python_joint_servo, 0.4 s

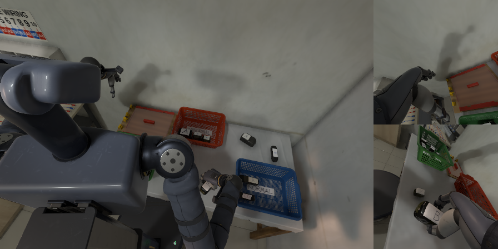R joints -49 14 37 110 75 -70 -88, 155 -385 828, 0 -1 -100, 68 73 -1, 38, tips 15 17 124, 24 71 125, 6 70 125, -10 40 59, -21 40 54. L joints 66 30 -58 113 41 -102 63, 541 93 1167, 0 0 -100, -100 0 0, 96, tips 15 12 123, 21 -106 124, 4 -106 125, -13 -107 122, -28 -104 102. Torso joints 840. Base. Camera -150 -250 1780, 60 -2 -80, -1 -100 2
right.servo_j([-0.852, 0.245, 0.647, 1.920, 1.306, -1.215, -1.530])
right.gripper.move(0.038)
right.move_thumb(0.015, 0.017, 0.124)
right.move_index(0.024, 0.071, 0.125)
right.move_middle(0.006, 0.070, 0.125)
right.move_ring(-0.010, 0.040, 0.059)
right.move_little(-0.021, 0.040, 0.054)
left.servo_j([1.160, 0.522, -1.006, 1.977, 0.723, -1.776, 1.094])
left.gripper.move(0.096)
left.move_thumb(0.015, 0.012, 0.123)
left.move_index(0.021, -0.106, 0.124)
left.move_middle(0.004, -0.106, 0.125)
left.move_ring(-0.013, -0.107, 0.122)
left.move_little(-0.028, -0.104, 0.102)
torso.move(0.840)
base.move(0.000, 0.000, 0.000)

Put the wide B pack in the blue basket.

right.servo_j([-0.911, 0.267, 0.879, 2.000, 1.413, -1.268, -1.326])
right.gripper.move(0.023)
right.move_thumb(0.016, 0.035, 0.121)
right.move_index(0.023, 0.063, 0.123)
right.move_middle(0.006, 0.060, 0.122)
right.move_ring(-0.010, 0.041, 0.057)
right.move_little(-0.022, 0.042, 0.051)
left.servo_j([1.162, 0.520, -1.006, 1.976, 0.724, -1.778, 1.094])
torso.move(0.839)
